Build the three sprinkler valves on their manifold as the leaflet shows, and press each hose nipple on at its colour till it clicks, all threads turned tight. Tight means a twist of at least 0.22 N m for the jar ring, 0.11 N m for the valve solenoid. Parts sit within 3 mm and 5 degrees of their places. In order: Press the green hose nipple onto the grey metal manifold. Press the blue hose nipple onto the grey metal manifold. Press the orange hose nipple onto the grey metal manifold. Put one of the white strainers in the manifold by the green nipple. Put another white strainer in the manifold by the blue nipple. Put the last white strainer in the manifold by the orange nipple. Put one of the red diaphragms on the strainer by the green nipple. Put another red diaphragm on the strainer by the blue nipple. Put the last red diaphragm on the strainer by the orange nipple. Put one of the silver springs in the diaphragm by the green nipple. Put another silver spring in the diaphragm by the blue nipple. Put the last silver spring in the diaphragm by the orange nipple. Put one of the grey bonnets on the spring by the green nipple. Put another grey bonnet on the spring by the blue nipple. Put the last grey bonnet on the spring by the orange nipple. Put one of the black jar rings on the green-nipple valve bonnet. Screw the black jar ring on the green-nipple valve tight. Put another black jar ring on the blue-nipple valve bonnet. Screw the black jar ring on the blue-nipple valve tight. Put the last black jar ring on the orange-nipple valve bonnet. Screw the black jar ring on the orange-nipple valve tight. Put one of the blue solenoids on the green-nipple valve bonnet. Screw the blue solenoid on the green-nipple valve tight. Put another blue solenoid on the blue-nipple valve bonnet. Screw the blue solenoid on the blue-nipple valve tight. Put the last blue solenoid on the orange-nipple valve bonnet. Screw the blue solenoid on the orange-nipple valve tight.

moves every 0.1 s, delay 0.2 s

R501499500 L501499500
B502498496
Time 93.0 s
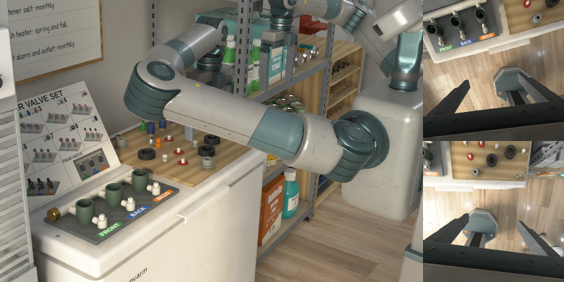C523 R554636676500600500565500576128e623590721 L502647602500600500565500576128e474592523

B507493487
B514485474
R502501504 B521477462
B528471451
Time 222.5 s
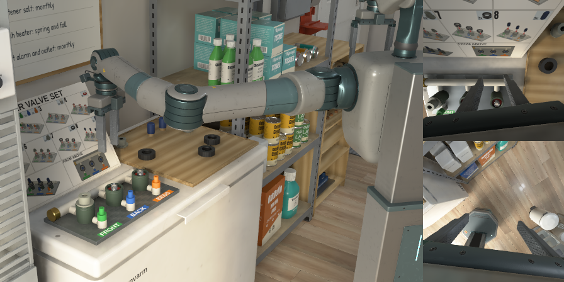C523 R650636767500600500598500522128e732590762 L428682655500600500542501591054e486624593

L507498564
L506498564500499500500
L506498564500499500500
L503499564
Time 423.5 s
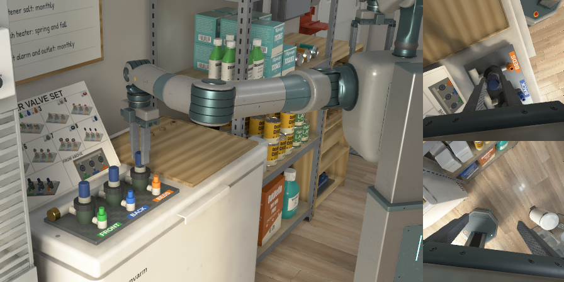C523 R650636767500600500598500522128e732590763 L453685636500600500580500440038e504613568

L501499499500436500500e499495502
L501499499500435500500
L501499500500435500500
L501499500500436500500e499495502
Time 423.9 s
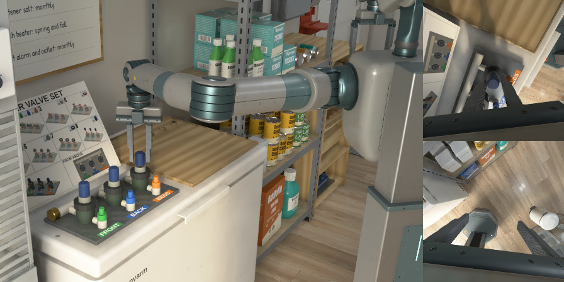C523 R650636767500600500598500522128e732590763 L453685636500600500599500517038e504611568

L502499500500436500500
L502499499500436500500
L502499499500436500500e500493502
L501498499500436500500
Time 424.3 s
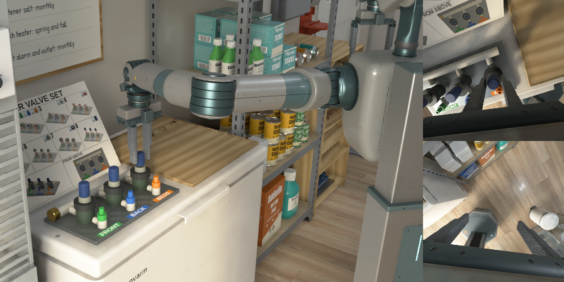C523 R650636767500600500598500522128e732590763 L453685636500600500555500584038e504608568

L501498500500435500500e499496502
L501498499500435500500
L501499500500435500500
L501499499500436500500e500492502
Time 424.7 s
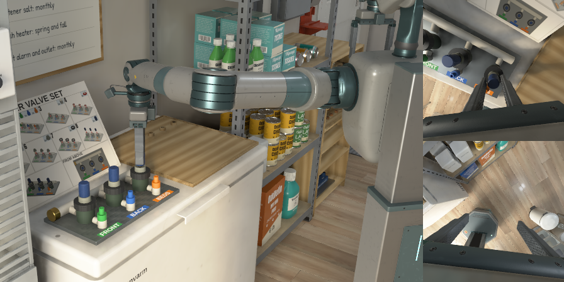C523 R650636767500600500598500522128e732590763 L453685636500600500486500599038e504606569

L501499500500436501500
L501499499500436501500
L501499499500436500500e500491503
L501499499501435500500
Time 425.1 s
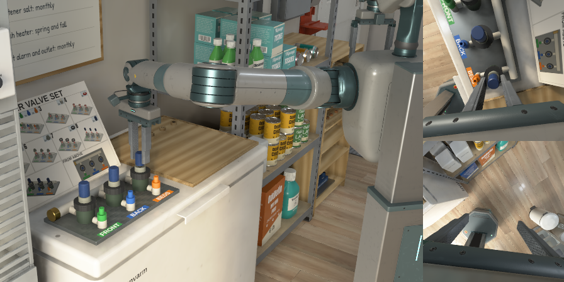C523 R650636767500600500598500522128e732590763 L453685636500600499413500549038e504602570

L501499499501439500500
L501499499500458501500e500494502
hold
hold
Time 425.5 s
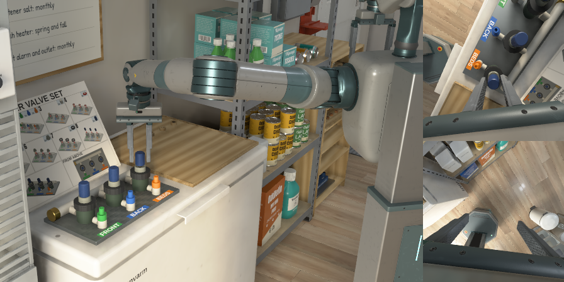C523 R650636767500600500598500522128e732590763 L453685636500600500402500478038e505599571

hold
L502498500500500500500
hold
hold
L501499499500500500485
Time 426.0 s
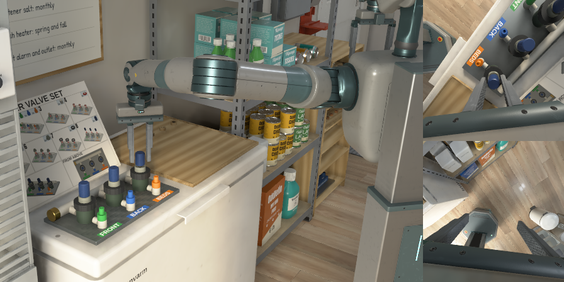C523 R650636767500600500598500522128e732590763 L453685636500600500404500474038e505599571

hold
hold
hold
L502499499500504500500
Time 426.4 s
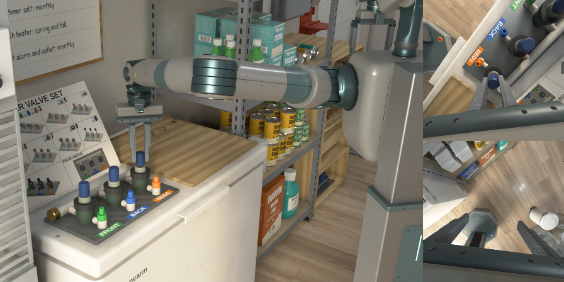C523 R650636767500600500598500522128e732590763 L453685636500600500404500474027e505599571

L502499499500523500500
L502499499500544500500
L502499499500558500500e499512497
L502499499500563500500
L502499499500564500500
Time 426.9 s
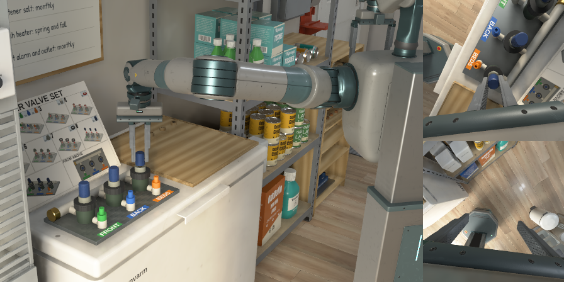C523 R650636767500600500598500522128e732590763 L453685636499600500400500508027e505601570

L502499499500565500500e498511499
L502499499500565500500
L502499499500565500500
L502499499500564500500e497511500
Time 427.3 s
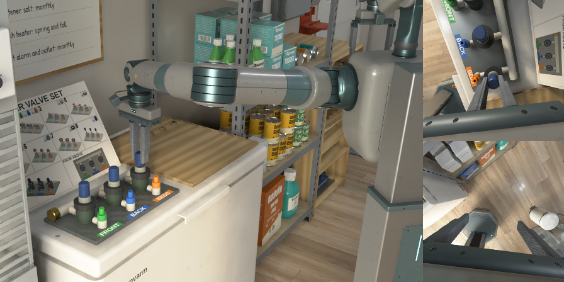C523 R650636767500600500598500522128e732590763 L453685636499600500430500571027e505603569

L502499499500564500500
L502499499500564500500
L502499499499565500500e497509501
L502499499499565500500
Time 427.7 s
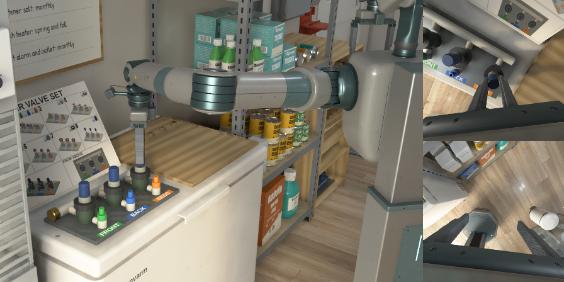C523 R650636767500600500598500522128e732590763 L453685636500600500514500599027e505607568

L502499499500564500500
L502499499500564500500e498506501
L502499499499564500500
L502499499499565500500e498509500
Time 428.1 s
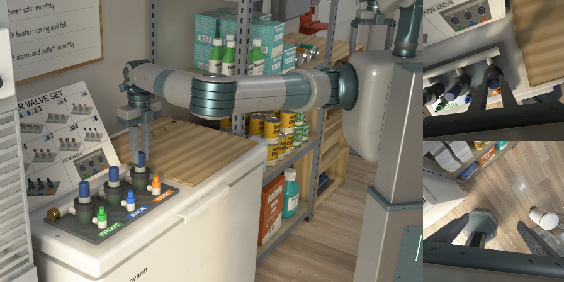C523 R650636767500600500598500522128e732590763 L453685636500600501582500557027e504610568

L502499500500565500500
L502499500500565500500
L502499499500564500500e498506501
L502499499500564500500
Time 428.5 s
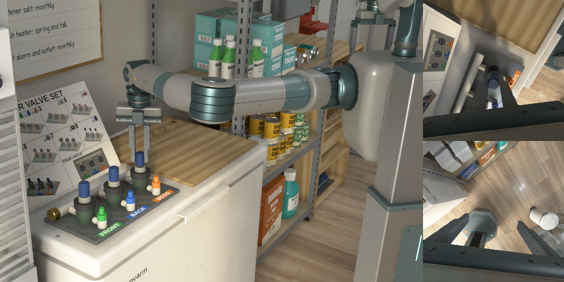C523 R650636767500600500598500522128e732590763 L453685636500600500599500489027e504612567

L502499499500564500500
L502499499500565500500e499507500
L502499499500565500500
L502499500500565500500
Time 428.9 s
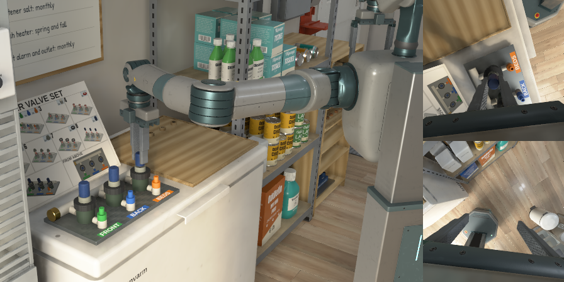C523 R650636767500600500598500522128e732590763 L453685636500600500560500420027e504614567

L502499500500564500500e500505499
L502499500500564500500
L502499499500561500500
L502499499500542500500
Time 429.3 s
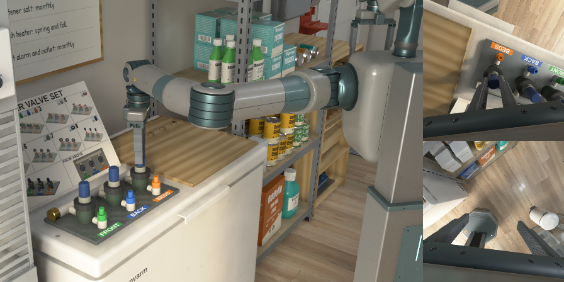C523 R650636767500600500598500522128e732590763 L453685636500600500473500404027e504616567

hold
hold
L502499499500501500500
hold
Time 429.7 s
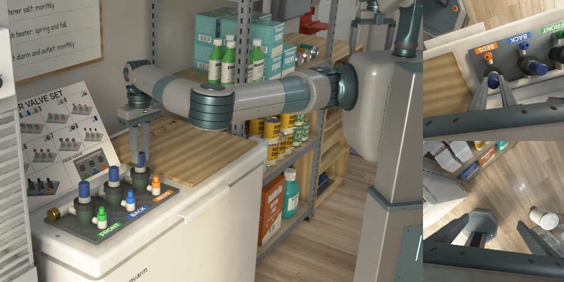C523 R650636767500600500598500522128e732590763 L453685636500600500432500426027e504616567

hold
L502499499500499500511
hold
hold
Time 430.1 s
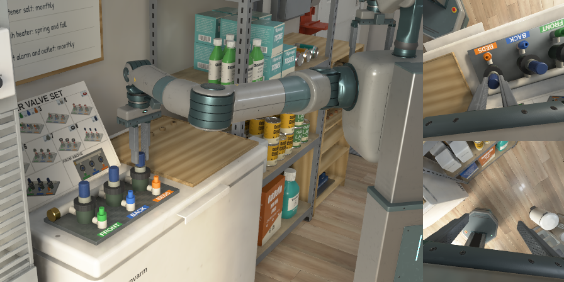C523 R650636767500600500598500522128e732590763 L453685636500600500432500427030e504616567

hold
L500499500500496500500
L501499500500478500500e500503499
L501498500501456500500
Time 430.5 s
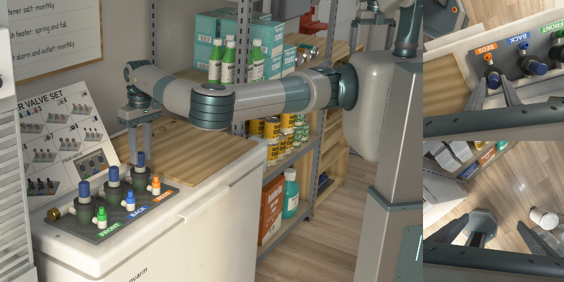C523 R650636767500600500598500522128e732590763 L453685636500600500432500427038e504616567

L501498499500441501500
L501499499500436500500e499496502
L502499499500436500500
L501499500500436500500e500499500
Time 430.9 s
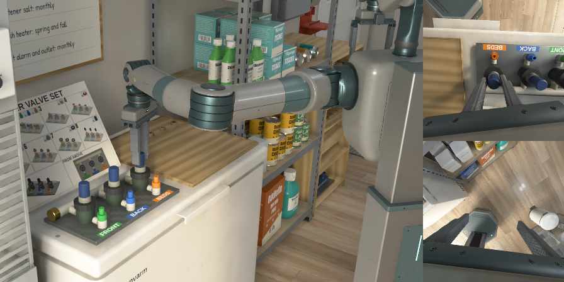C523 R650636767500600500598500522128e732590763 L453685636500600500481500402038e504615567

L501498499500436500500
L501499499500436500500
L501499499500435500500e500494501
L501498500500435501500
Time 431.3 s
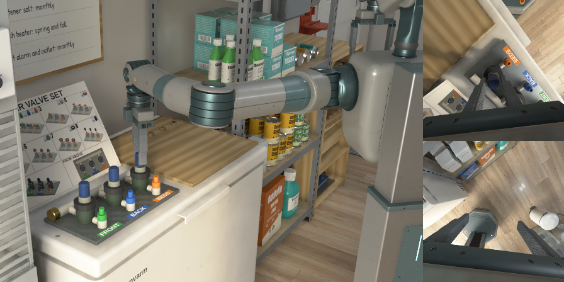C523 R650636767500600500598500522128e732590763 L453685636500600500549500413038e504615567

L501498500500435500500e499498501
L502499499500436500500
L501499499500436500500
L501499499500436500500e500495501
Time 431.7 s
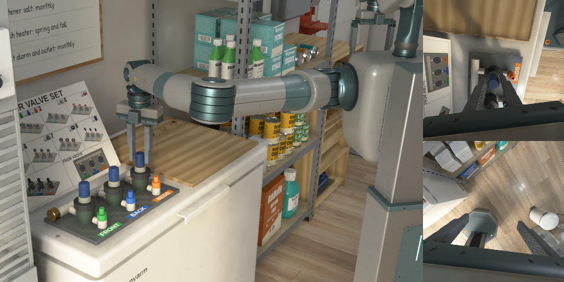C523 R650636767500600500598500522128e732590763 L453685636500600500597500477038e504612568

L501498500500436500500
L501499499500435500500
L501499499500435500500e500494501
L502499499500435500500
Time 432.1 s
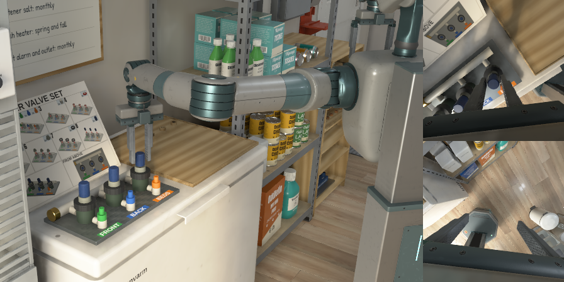C523 R650636767500600500598500522128e732590763 L453685636500600500577500563038e504609568

L502499500500436500500
L501499500500436500500e500492502
L501499499500436500500
L501498499501436501500e501494501
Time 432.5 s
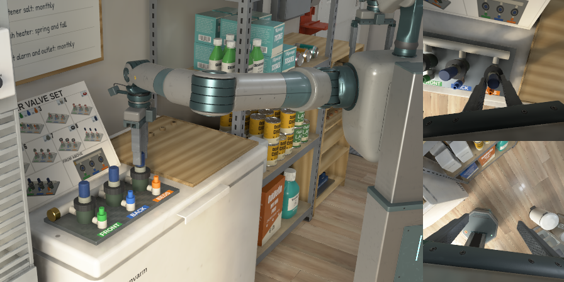C523 R650636767500600500598500522128e732590763 L453685636500600500516500599038e504607569

L501498499500436501500
L502499500500435500500e500493502
L502499500500435500500
L501499500501435500500
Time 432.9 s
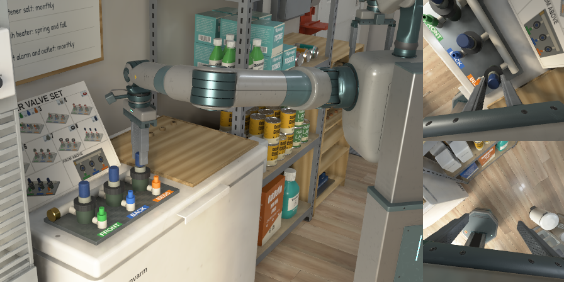C523 R650636767500600500598500522128e732590763 L453685636500600500440500580038e504604569

L501499499501436501500e500491503
L501499499500440500500
L501499499500458500500
hold
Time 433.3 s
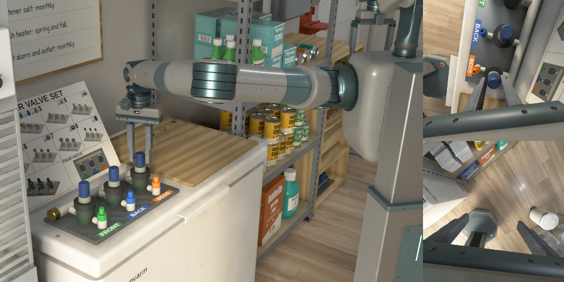C523 R650636767500600500598500522128e732590763 L453686636500600500400500500038e505600570

hold
hold
hold
L501498499500500500485
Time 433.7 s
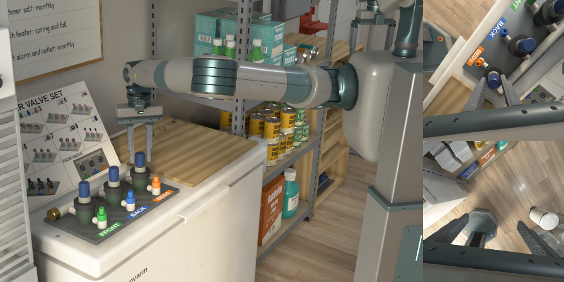C523 R650636767500600500598500522128e732590763 L453686636500600500404500473038e504599571

hold
hold
hold
L502498499500512501500e499506499
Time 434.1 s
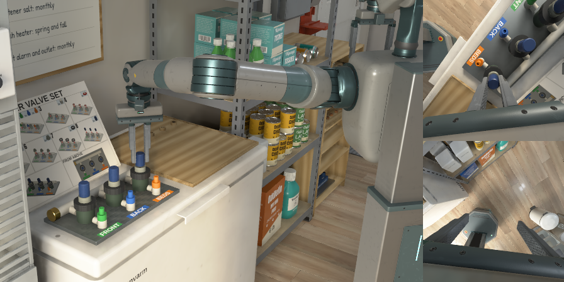C523 R650636767500600500598500522128e732590763 L453686636500600500404500473027e504599571

L502499499500534501500
L502499499500553500500
L502499499500562500500e499510498
L502499500500564500500
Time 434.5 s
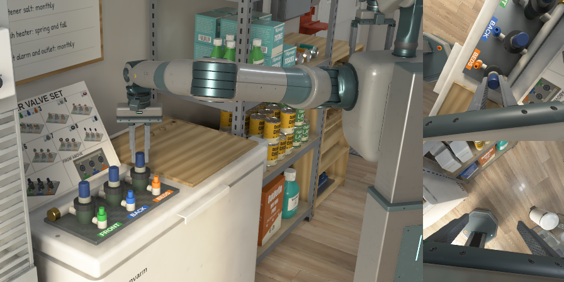C523 R650636767500600500598500522128e732590763 L453686636500600500400500508027e504601570

L502499500500564500500
L502499500500564500500e499512497
L502499500500565500500
L502499499500565500500
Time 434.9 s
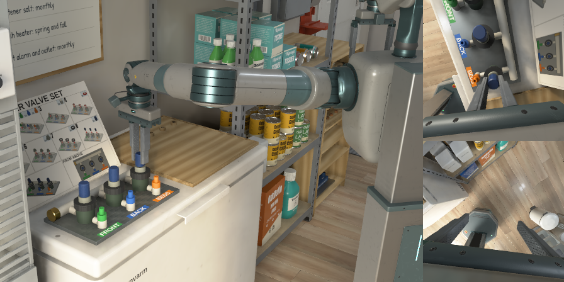C523 R650636767500600500598500522128e732590763 L453686636500600500437500578027e504604569

L502499499500565500500
L502498499500564500500e498509500
L502498499500564500500
L502498499500564500500
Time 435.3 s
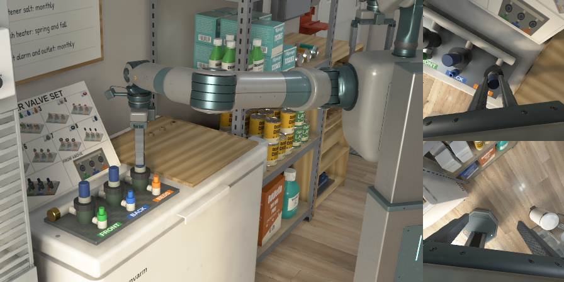C523 R650636767500600500598500522128e732590763 L453686636500600500514500599027e504607568

L502498499500565500500e498509500
L502498499500565500500
L502498499500564500500
L502498499500564500500e498507501
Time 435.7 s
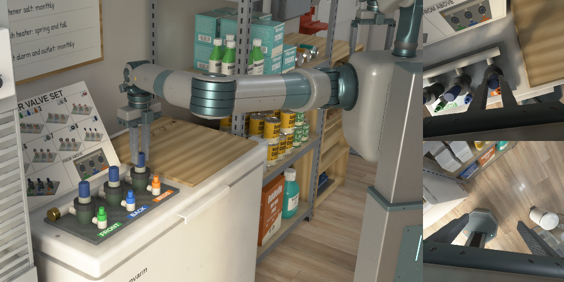C523 R650636767500600500598500522128e732590763 L453686636500600500582500557027e504610568

L502498499500564500500
L502498499500565500500
L502498499500565500500e498506501
L502498499500564500500
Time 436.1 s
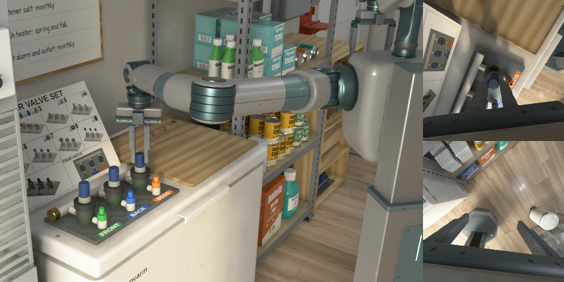C523 R650636767500600500598500522128e732590763 L453686636500600500600500490027e504612567

L502498499500564500500e497508502
L502498499500564500500
L502498499500565500500
L502498499500565500500e499505500
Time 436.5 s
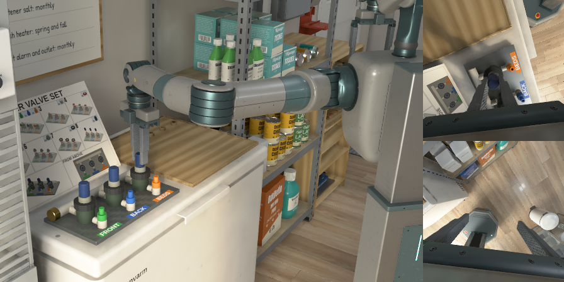C523 R650636767500600500598500522128e732590763 L453686636500600500552500415027e504614567

L502498499500564500500
L502498499500564500500e499506500
L502498499500564500500
L502498499500552500500
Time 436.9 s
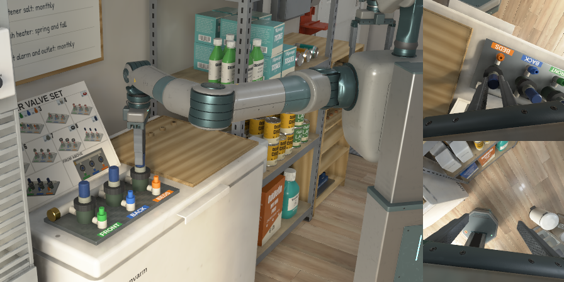C523 R650636767500600500598500522128e732590763 L453686636500600500474500404027e504616567

L502498499500531500500
hold
hold
hold
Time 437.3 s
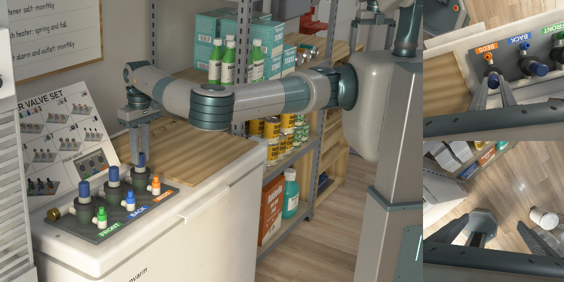C523 R650636767500600500598500522128e732590763 L453686636500600500433500426027e504616567

L502498499500500500511
hold
L501498499500496500500e498503502
L500499500500476500500e498502502
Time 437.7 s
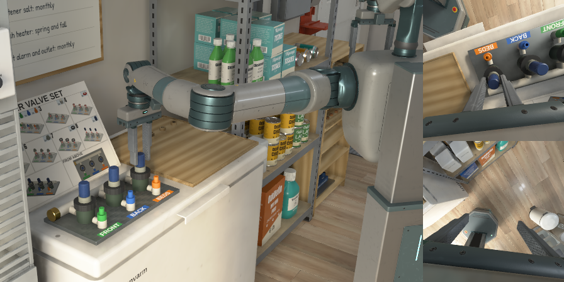C523 R650636767500600500598500522128e732590763 L453686636500600500432500427038e504616567

L500499500500455500500
L501499499500440501500e500498500
L502499499500436501500
L502499500500435500500
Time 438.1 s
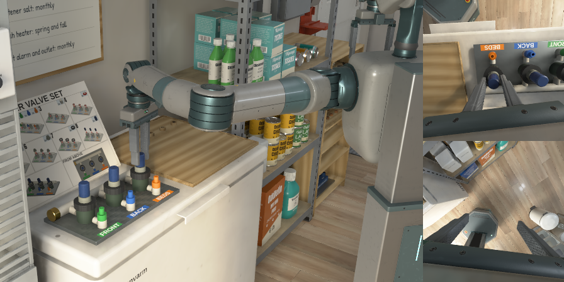C523 R650636767500600500598500522128e732590763 L453686636500600500462500408038e503617567

L501499499500435500500e498495503
L501499499500434500500
L501499499500434500500e500498500
L501498499500435500500
